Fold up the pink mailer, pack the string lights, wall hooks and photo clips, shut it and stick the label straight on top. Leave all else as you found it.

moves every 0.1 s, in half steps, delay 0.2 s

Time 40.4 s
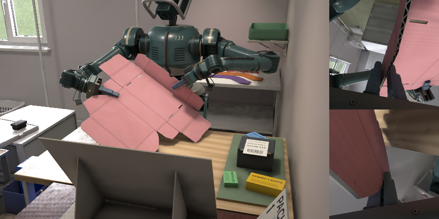C520 R452607582594535496472581552002e402602658 L511605605427555541454505411021e618581617

hold
L514490493
L537472480e516482513
L558460469503502501500e522478519
L569460467509506499500
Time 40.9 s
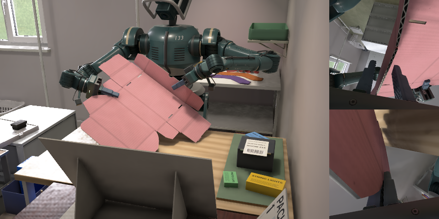C520 R452607582594535496472581552002e403602658 L515602603427555541454505411030e619580618

R501506497489496502500 L569476474518512495500
R498516489470486505500 L567492482531516492500
R496524483456478505500 L556512494528514491500
R495526484451478506500 L538530504514508488500
R496526486451478506500 L521544510500502488500
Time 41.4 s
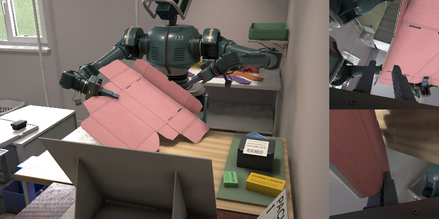C520 R452610580593537498465588533002e405601656 L532598597434549557447522418030e621579619

R494526487451480506500 L507552514490498488500
R496528486451480509500 L501556516482496488500
R493528490449482510500 L498554516481494489500
R495528492448484508500 L498552516481492489500
R494532494446484509500 L500552514481492489500e519490521
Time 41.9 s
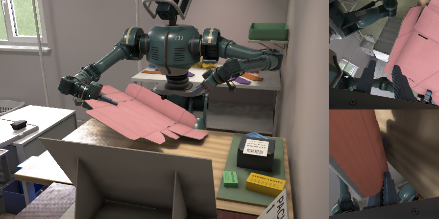C520 R450617577591542498458590490002e408601653 L535609600439560552450521416030e623579622

R496532493446486512500 L499552513482494490500
R495532496446488512500 L499552513482494490500
R494534499446490512500 L500552514482492490500
R493534500446492512500 L502550513481492489500
R494534502446494512500 L502550513481494489500
